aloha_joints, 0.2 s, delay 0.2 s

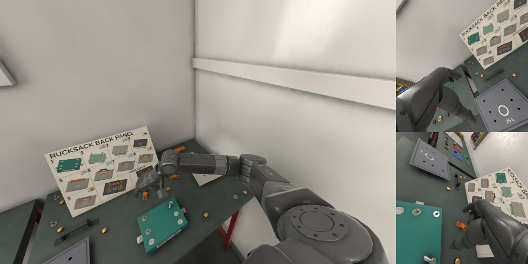R joints 53 39 -64 106 60 -59 -2, 457 -66 951, 9 0 -100, 50 87 4, 56, tips 16 0 125, 15 98 126, 6 43 74, -10 41 66, -22 39 60. L joints -18 113 21 124 80 -53 53, 415 328 1139, 0 0 -100, -100 0 0, 96, tips 15 12 123, 21 -106 124, 4 -106 125, -13 -107 122, -28 -104 102. Torso joints 381. Base. Head -35 33. Camera 65 -49 1493, 69 -48 -54, -57 -82 0
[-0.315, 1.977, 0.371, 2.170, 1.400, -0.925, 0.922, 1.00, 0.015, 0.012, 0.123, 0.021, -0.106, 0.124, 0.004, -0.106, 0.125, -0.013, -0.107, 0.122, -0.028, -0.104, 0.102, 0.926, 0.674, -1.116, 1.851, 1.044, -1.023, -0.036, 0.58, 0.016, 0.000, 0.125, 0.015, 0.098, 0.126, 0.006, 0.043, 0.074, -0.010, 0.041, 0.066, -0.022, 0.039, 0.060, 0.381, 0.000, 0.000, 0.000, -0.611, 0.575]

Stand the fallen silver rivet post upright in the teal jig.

[-0.314, 1.976, 0.371, 2.170, 1.400, -0.926, 0.922, 1.00, 0.015, 0.012, 0.123, 0.021, -0.106, 0.124, 0.004, -0.106, 0.125, -0.013, -0.107, 0.122, -0.028, -0.104, 0.102, 0.728, 0.739, -1.119, 1.942, 0.576, -0.839, 0.042, 0.32, 0.016, 0.015, 0.108, 0.016, 0.078, 0.108, 0.006, 0.043, 0.074, -0.010, 0.041, 0.065, -0.021, 0.039, 0.059, 0.381, 0.000, 0.000, 0.000, -0.611, 0.575]
